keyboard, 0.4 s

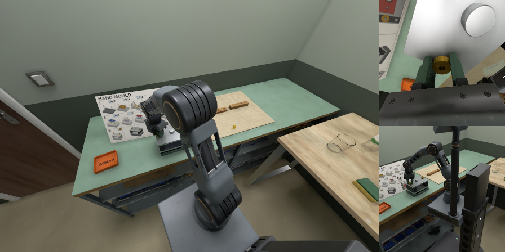R -173 558 449, 0 100 0, 86 0 -50, 29. Base. Head -28 48. Camera 696, 0 74 67, 100 0 0

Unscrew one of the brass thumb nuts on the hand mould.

> q51 x9
